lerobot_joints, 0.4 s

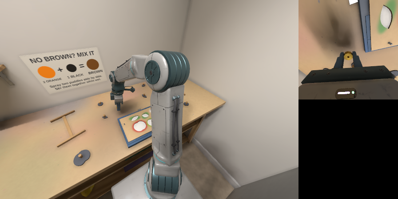R joints 37 17 43 108 -3 55 -70, 515 34 54, 5 17 -98, -97 23 -1, 26. Torso joints 312. Base. Head -31 40. Camera -4 106 532, 65 -40 -65, -52 -85 0
{"j1.pos": 36.6, "j2.pos": 17.3, "j3.pos": 43.3, "j4.pos": 107.9, "j5.pos": -3.1, "j6.pos": 55.3, "j7.pos": -70.0, "grip.pos": 24, "t1.pos": 311.9, "forward.pos": 0.0, "left.pos": 0.0, "turn_left.pos": 0.0, "pan.pos": -31.4, "tilt.pos": 40.5}

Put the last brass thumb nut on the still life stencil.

{"j1.pos": 49.0, "j2.pos": 2.7, "j3.pos": 51.6, "j4.pos": 122.2, "j5.pos": 8.2, "j6.pos": 59.7, "j7.pos": -112.8, "grip.pos": 1, "t1.pos": 311.9, "forward.pos": 0.0, "left.pos": 0.0, "turn_left.pos": 0.0, "pan.pos": -31.4, "tilt.pos": 40.5}
